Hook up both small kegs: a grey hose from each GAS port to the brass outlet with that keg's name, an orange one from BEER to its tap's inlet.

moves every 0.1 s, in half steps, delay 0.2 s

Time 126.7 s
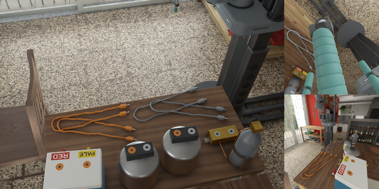C551 R539704554501600500478500598128e590630584

hold
B501500502
B503500506
B506500512
B509500519
B513500525
B517499531
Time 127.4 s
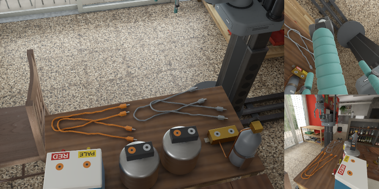C551 R539704551500600500476500597128e589630583

B520499537
B524499543
B527497548
B531495553
B535494558
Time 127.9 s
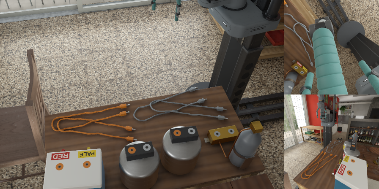C551 R537704534500600500463500593128e582630573

B538492562
B541488566
B545485571
B548482574
B549478576
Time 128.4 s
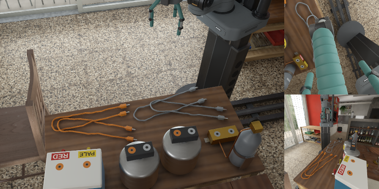C551 R534704508500600501442499582128e570630557

B551474580
B552470582
B551465583
B550461584
B548458585
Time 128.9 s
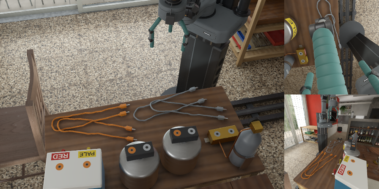C551 R532704480500600501421499561128e554630537

B545454585
B543451586
B539450585
B534448583
B530448582
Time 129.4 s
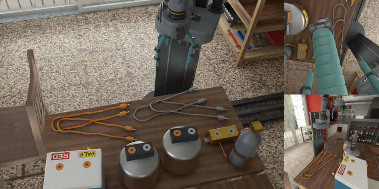C551 R535704461500600501406500533128e537630520

B526449580
B521450577
B517451575
B513454572
B510458567
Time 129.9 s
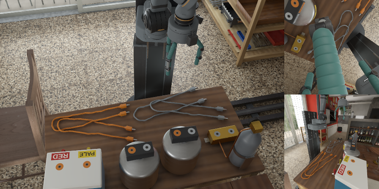C551 R540704453500600501400500503128e525630510

B507461563
B504464559
B502468554
B501472549
B500476543
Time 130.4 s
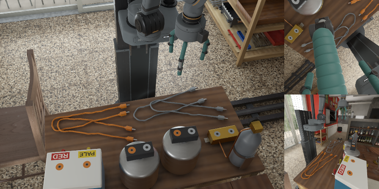C551 R546704456499600501402500479128e517630507

B499480538
B499484532
B499487527
B498490520
B499493514
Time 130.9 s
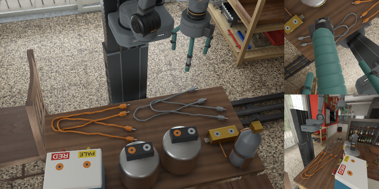C551 R551704462499600500406500465128e515630508

B500496508
hold
hold
hold
R500524512509498495460
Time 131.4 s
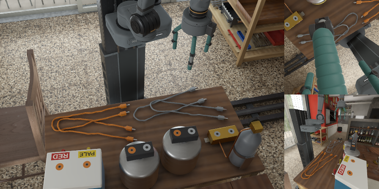C551 R552704464500600500408500461128e514630508

R499552526515494489460
R500572535515494482460
R500584544513498479460
R500590547513500479460
R501590546512500477460
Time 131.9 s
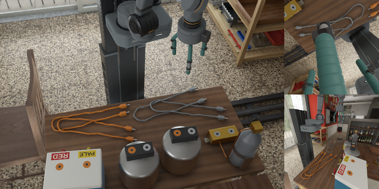C551 R552716469509599510410512459112e511629508

R503590545511500475460
R502586543509500476460
R500562532507502484460
R498538520504502491461
R501528513502500492500
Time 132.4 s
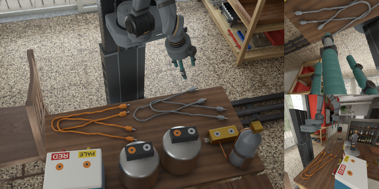C551 R552740482528594520414534462067e509630504

R502526511502500492500e493506472
R500526512503500494500e480510466
R499526514503500494500e479512468
R499532519504500491500e487516466
R502546527505500485500e496528454
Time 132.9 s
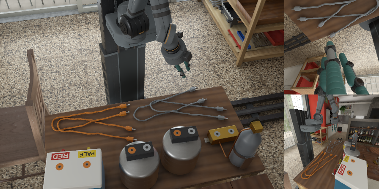C551 R553748485534591523417541463033e508631496

R502560531506500483500e503546450
R501574537507502480500e512568449
R503582540507502477500e511592456
R504588539508502474500
R508590542508502474500
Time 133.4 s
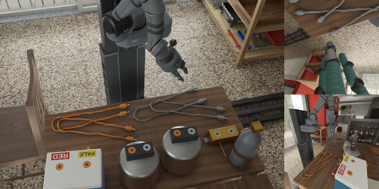C551 R553764494547584528423554466033e508642484

R512592540508502474500
R514592540508502474500
R517588537508502474500
R522586533508502474500
R525574527506502475500
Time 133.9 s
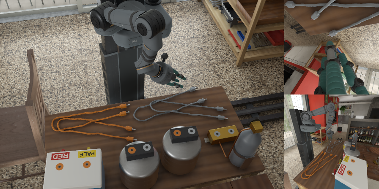C551 R555789505564569533436572472033e513675475

R525556518506500475500
R516532511505500481500
R506512503e478528518
hold
hold
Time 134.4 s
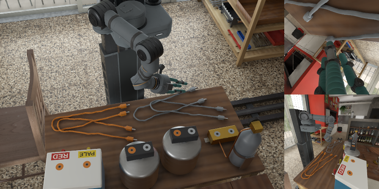C551 R560804510576554536452584477033e513706474

R505500501502500499500
R528512509502502499500
R548522518502504499500
R554530524
R547532521
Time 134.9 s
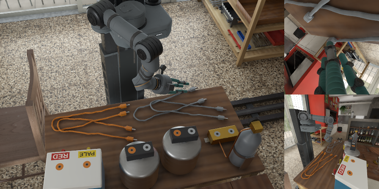C551 R564806512577553536452585478033e513708478

R534526515
R522518510
R510510506
R503502501500500500468
R502500499
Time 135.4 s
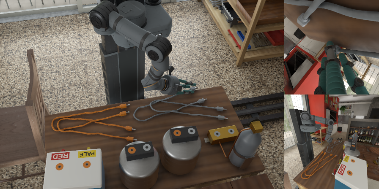C551 R574813516577552535452585479033e523715485

R502500499
hold
hold
hold
hold
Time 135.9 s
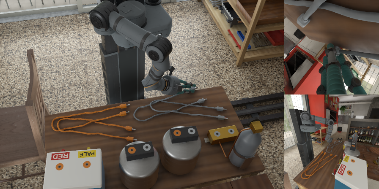C551 R574813516577552535452585479022e524715485

hold
hold
hold
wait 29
R503482494495498515500
R505464485490496531500
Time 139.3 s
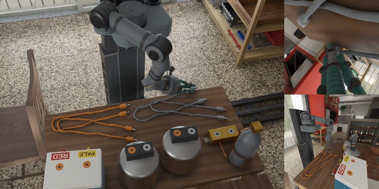C551 R574813516577553535452585479021e524715485

R510454466487494538500
R515454450487492538500
R518456436487492538500
R519462431487492538500
R523468429486492536500
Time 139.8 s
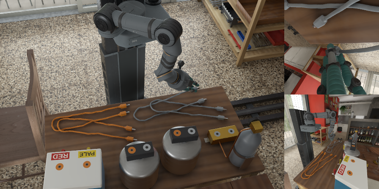C551 R576803508558574533433567469021e532692484

R523472429485492537500
R521476432484492532500
R519480438485492530500
R518482443486492527500e563466493
R519482445486492524500e560470500
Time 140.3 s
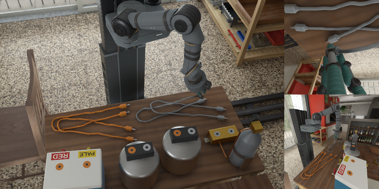C551 R582795490530591527419540456021e546671477

R518482448487494521500e556478504
R517486450486492524500e551486516
R518484448485492525500
R518484440483490526500
R519482433481490527500
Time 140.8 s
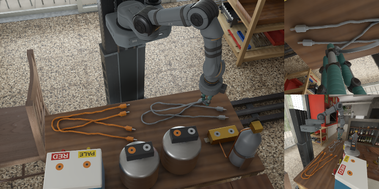C551 R587790476508598519417517447021e560664477

R523480424478488529500
R528480421474486531500
R530484420473486530500
R531494422470488527500
R532508423468488524500
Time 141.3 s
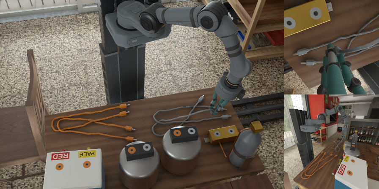C551 R593785458482598501423487438021e571670481

R525524439466488520500
R515538463462490515500
R509532483470492508500
R504514495484494505500
hold
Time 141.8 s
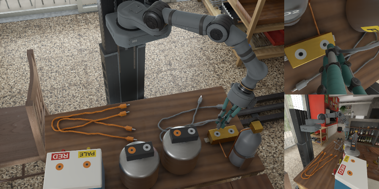C551 R599791443466590472434456440021e583688487

R500500500500500500500
hold
hold
hold
hold
hold
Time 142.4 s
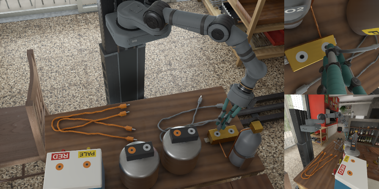C551 R599792442465588468435453441021e585689489

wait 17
R498508497506500494500
R496518493510500489500
R496518493508500493500
R498516497
R503514501
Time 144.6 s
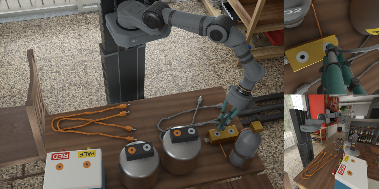C551 R598794441469591472433458439021e583689487

R503514501
R500514500
R497514499
R499510503
hold
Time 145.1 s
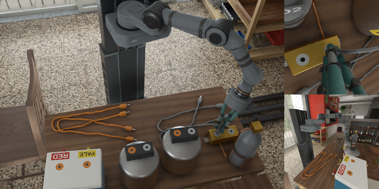C551 R599798441469591472433459439021e583692486

hold
hold
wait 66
R498514501
R497522499503500498500
R496526498
